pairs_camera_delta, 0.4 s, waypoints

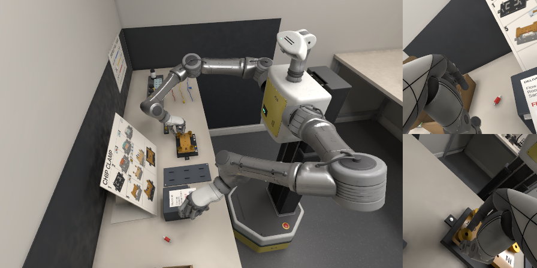R -130 -2 1250, 2 74 67, 95 -22 21, 8, tips 16 35 133, 16 70 134, 7 48 68, -11 47 60. L -33 286 798, -28 81 52, 84 -7 54, 34, tips 14 -16 125, 16 -86 127, 7 -47 80, -11 -43 71. Base. Camera 891, -2 -74 -67

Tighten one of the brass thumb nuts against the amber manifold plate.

R: position x=-1 y=+0 z=-1 rotation rx=+0.1 ry=+0.1 rz=+0.1 grip=+6 thumb thumb_x=-1 thumb_y=-5 thumb_z=+0 index index_x=+0 index_y=+8 index_z=+0 middle middle_x=+0 middle_y=-1 middle_z=+4 ring ring_x=+0 ring_y=-2 ring_z=+3 | L: position x=+0 y=+1 z=+0 rotation rx=+0.1 ry=+0.0 rz=+0.0 grip=+1 thumb thumb_x=+0 thumb_y=+1 thumb_z=+0 index index_x=+0 index_y=+0 index_z=+0 middle middle_x=+0 middle_y=+0 middle_z=+0 ring ring_x=+0 ring_y=+0 ring_z=+0
